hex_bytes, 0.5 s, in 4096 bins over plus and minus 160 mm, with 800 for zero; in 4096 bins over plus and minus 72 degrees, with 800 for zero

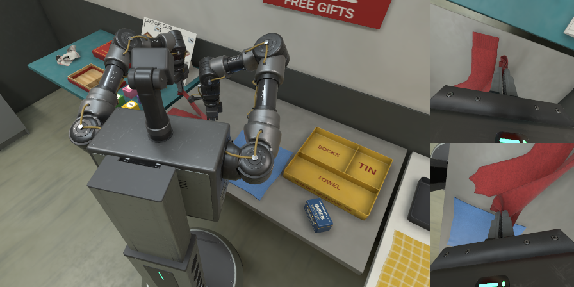R -43 850 888, 0 100 0, -6 0 100, 4. L -208 851 1154, 0 100 0, 52 0 85, 4. Base. Camera 979, -3 74 67, 100 4 0

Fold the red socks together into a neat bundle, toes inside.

800800800800800800F3C800800800800800800F087FE800801
